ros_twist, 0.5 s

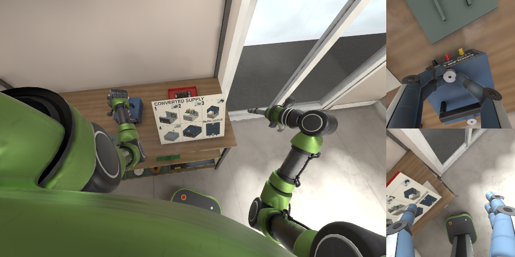R 523 -161 1238, 42 6 -91, -18 -97 -14, 126, tips 0 -75 146, 12 74 147, -12 74 147. L 455 616 968, 0 0 -100, 10 100 0, 16, tips 0 17 144, 12 -16 146, -12 -14 146. Base. Camera 95 23 1824, 43 15 -89, 33 -94 0

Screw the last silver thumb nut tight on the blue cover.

right_twist: {linear: {x: 0.000, y: -0.001, z: 0.000}, angular: {x: 0.00, y: 0.00, z: 0.00}}
right_gripper: {position: 0.126}
right_thumb: {thumb_x: 0.000, thumb_y: 0.000, thumb_z: 0.000}
right_index: {index_x: 0.000, index_y: 0.000, index_z: 0.000}
right_middle: {middle_x: 0.000, middle_y: 0.000, middle_z: 0.000}
left_twist: {linear: {x: 0.000, y: 0.000, z: 0.020}, angular: {x: 0.00, y: 0.00, z: 0.00}}
left_gripper: {position: 0.059}
left_thumb: {thumb_x: 0.000, thumb_y: 0.048, thumb_z: 0.005}
left_index: {index_x: 0.000, index_y: -0.043, index_z: 0.002}
left_middle: {middle_x: 0.000, middle_y: -0.050, middle_z: 0.002}
cmd_vel: {linear: {x: 0.000, y: 0.000}, angular: {z: 0.000}}
